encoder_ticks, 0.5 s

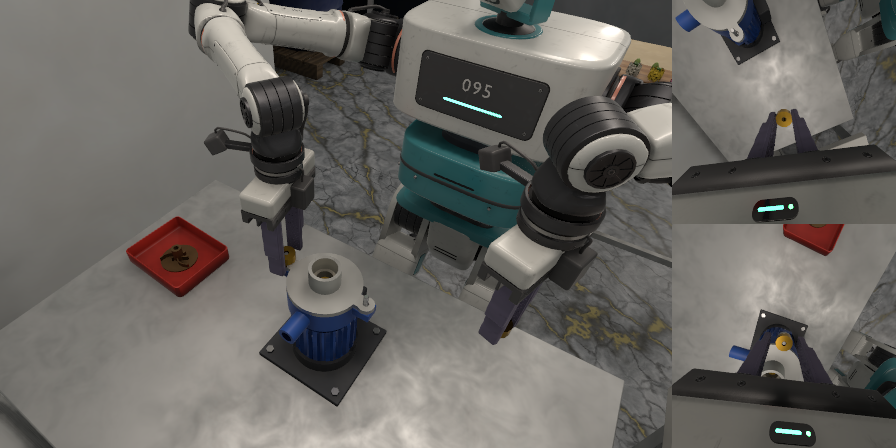R joints 108 34 -100 99 -76 88 140, 459 -137 202, 0 0 -100, -97 -23 0, 48. L joints 132 39 -119 106 -60 83 131, 425 185 262, 0 0 -100, -97 26 0, 27. Torso joints 346. Base. Camera 785 188 708, -59 -41 -69, -59 81 2
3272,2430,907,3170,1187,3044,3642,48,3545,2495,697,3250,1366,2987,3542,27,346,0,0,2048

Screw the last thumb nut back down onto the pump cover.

3299,2442,927,3165,1213,3080,3615,48,3540,2476,704,3241,1371,2984,3552,0,346,0,0,2048
